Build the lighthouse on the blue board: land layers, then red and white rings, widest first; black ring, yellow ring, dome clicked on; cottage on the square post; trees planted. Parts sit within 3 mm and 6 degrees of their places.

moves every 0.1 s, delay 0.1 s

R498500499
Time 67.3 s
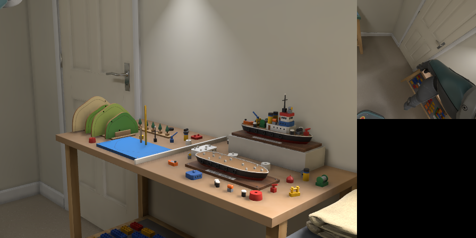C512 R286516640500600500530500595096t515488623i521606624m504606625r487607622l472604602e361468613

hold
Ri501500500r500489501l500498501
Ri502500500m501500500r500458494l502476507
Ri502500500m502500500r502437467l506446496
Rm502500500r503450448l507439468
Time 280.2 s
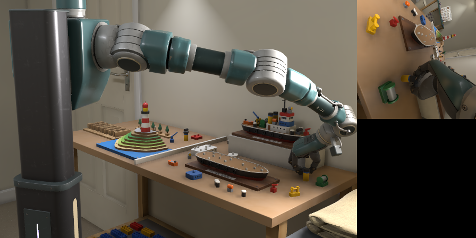C512 R602608582515588544405501530015t514530624i524559625m506561625r490540560l479540554e557525521

R488445492495509503500r500501498l500501498
R483445488493513504500r500501498l500501498
R480446486492516505500
R480447485491517506500
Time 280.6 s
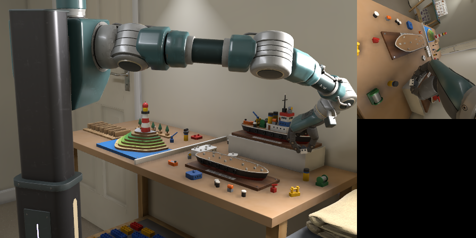C512 R599587578516592536409500541016t514529624i523559625m506561625r490541557l478541552e556512506

R481450487491516506500r499502499
R483454488492515506500
R487465491494511505500
R491477493496507503500
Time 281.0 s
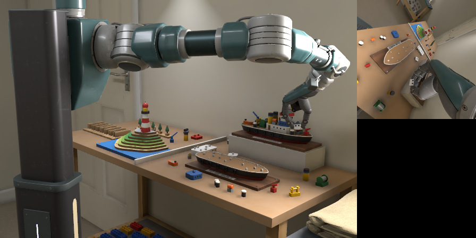C512 R591567572516597520420500560016t514529624i523559625m506561625r490543556l478541551e551503492

R494489497
hold
hold
R499500500500501500500
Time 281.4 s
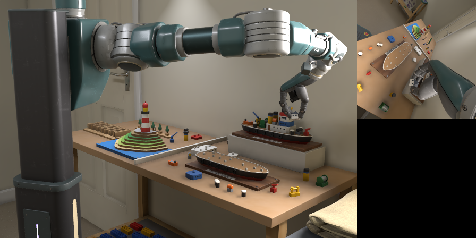C512 R589560570515598516424501565016t514529624i523559625m506561625r490543556l478541551e550501489

hold
R498499499500500500500
R498499500
B501502499
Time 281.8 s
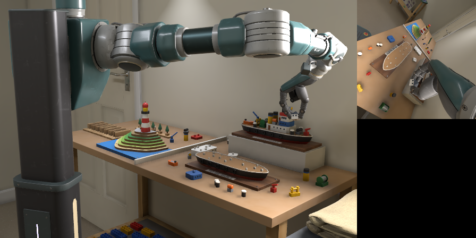C512 R589561570515598516424501565016t514529624i523559625m506561625r490543556l478541551e550501489

B502507498
B504514497
B505520496
B507526495
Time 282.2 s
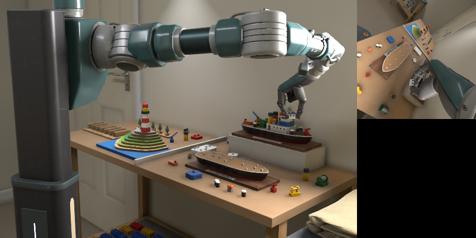C512 R586561571514598516425501566016t514529624i523559625m506561625r490543556l478541551e547501490

B509531494
B510537493
R499500500 B511541492
B513546490
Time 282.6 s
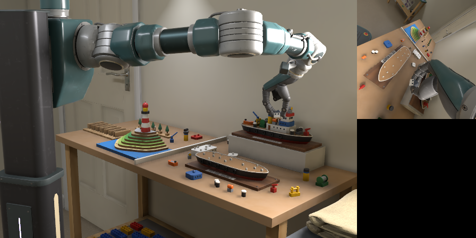C512 R575561575515598515426501567016t514529624i523559625m506561625r490543556l478541551e536501494

B515550489
B516555488
B516559488
B517562487
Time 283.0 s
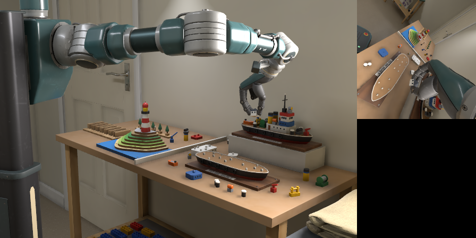C512 R558561583515598515428501570016t514529624i523559625m506561625r490543556l478541551e517501503

B519565487
B520568486
B521570485
B521572485
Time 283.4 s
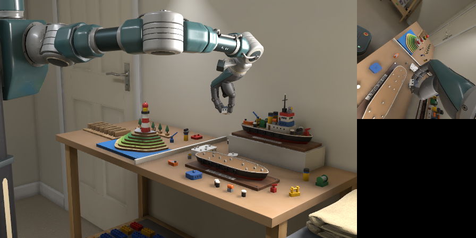C512 R536561593516598514431501572016t514529624i523559625m506561625r490543556l478541551e493501514

B521573485
B521574485
B521574484
B521575484
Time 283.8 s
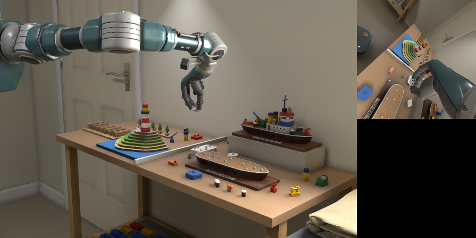C512 R512561605517598514434501575016t514529624i523559625m506561625r490543556l478541551e466501529

B521574485
B521573485
B521571485
B520569485
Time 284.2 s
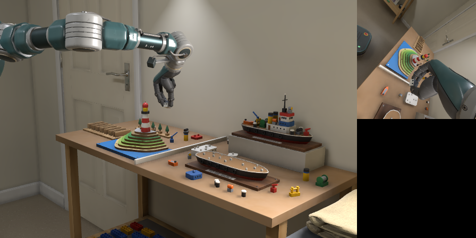C512 R489561619517598513438501578016t514529624i523559625m506561625r490543556l478541551e439501544

B519566486
B518563487
B517560488
B516557488
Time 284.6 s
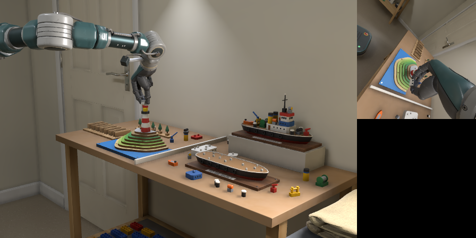C512 R469561631518598512441501581016t514529624i523559625m506561625r490543556l478541551e415501560

B515553489
B514548490
B512543491
B511539492
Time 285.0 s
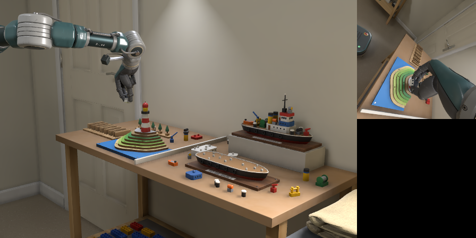C512 R453561642518598511443501582016t514529624i523559625m506561625r490543556l478541551e397501573

B509534493
B508528494
B506522496
B505516497
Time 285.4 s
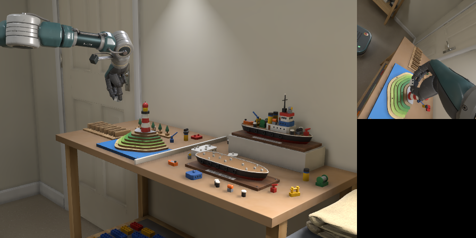C512 R444561649518598511445501584016t514529624i523559625m506561625r490543556l478541551e385502581

B503510498
hold
hold
hold
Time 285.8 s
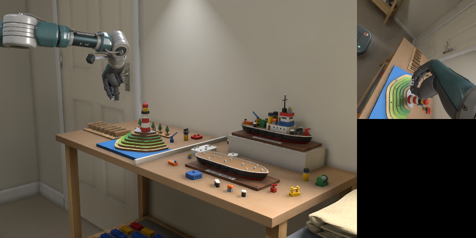C512 R442561651518598511445501584016t514529624i523559625m506561625r490543556l478541551e381502584

R499500503500503500500
R500501507500507499500
R502504511500513498500
R505507514500517498500
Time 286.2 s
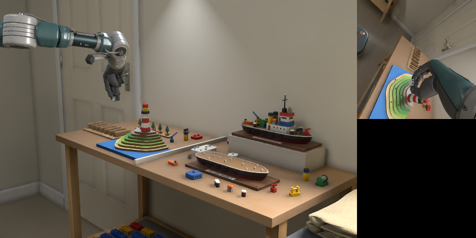C512 R442561652520598510451501587016t514529624i523559625m506561625r490543556l478541551e381501584

R506508516500519498500
R506508517501520498500
R506507517501520498500t502511497
R506507517501520498500t503513497i499493498m500496499
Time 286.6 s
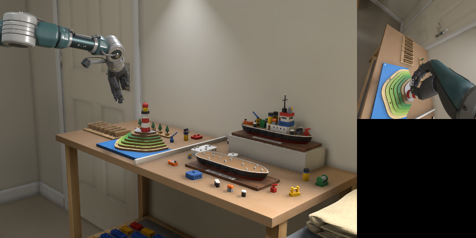C512 R445565659523597504477501597016t514529624i523559625m506561625r490543556l478541551e381500584

R506507517500520498500t502511497
R506508517500520498500t502509498i499494498m500497499
R506508517500520498500i499493498
R506508517500520497500
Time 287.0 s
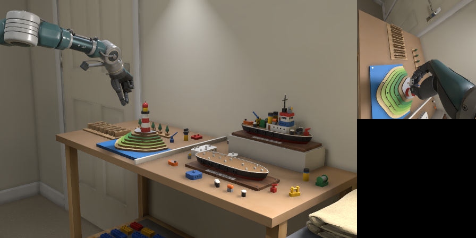C512 R449568666526597497506502600016t515530624i524559625m506561625r490543556l478541551e382499586

R506508516500520496500t501511497m500496498
R506509514500519495500t501509498m500497499
R507510511500519494500
R508512508499519492500
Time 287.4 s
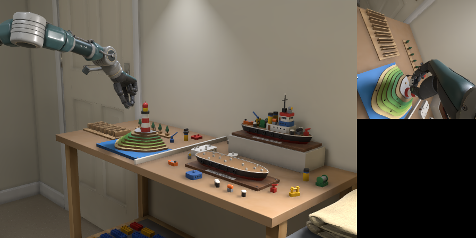C512 R452572672529595489533501594016t515529624i524559626m506561625r490543556l478541551e386500589

R509513506498518491500
R509513504498517489500t501511497
R510513501497516488500t501510497
R510514500497516487500
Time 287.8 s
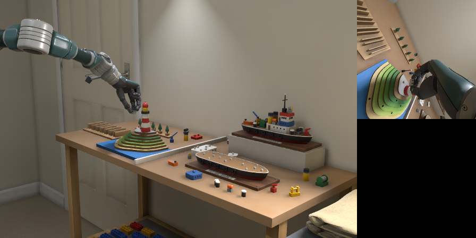C512 R457578674537591479556497583016t515530624i524559626m506561625r490543556l478541551e389506594

R510516500496515488500
R508517500497513489500t502512497i498493497m500496498
R504517500498508493500t502510498i498493498
R501515499t502509498i499494498m500497499
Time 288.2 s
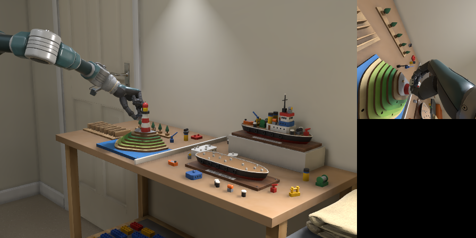C512 R461585673545583467570490570016t515530624i524559625m506561625r490543556l478541551e393513600

R499509499
hold
hold
hold
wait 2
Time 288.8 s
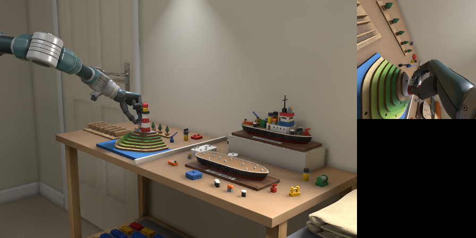C512 R461588673545583466571490570016t515529624i524559626m507561625r490543556l478541551e394516602

hold
R499500500501501499500
R500501500502502498500
R501503501503503497500
R501503502503505497500
R501504502503505496500
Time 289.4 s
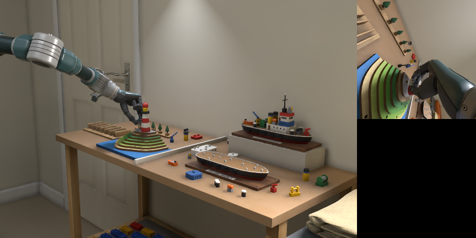C512 R462589674546582467572486568016t515529624i524559626m507561625r490543556l478541551e394517602

R501503501503504496500
R500503500503503497500
R499503500
R499504500
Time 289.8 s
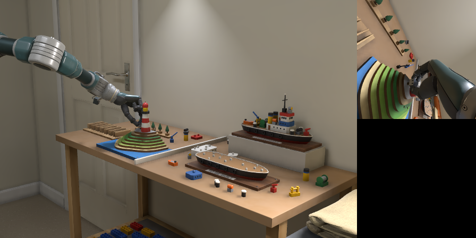C512 R463591674548582468576480562016t515529624i524559626m507561625r490543556l478541551e394519604

R499504500
R499504500
hold
hold
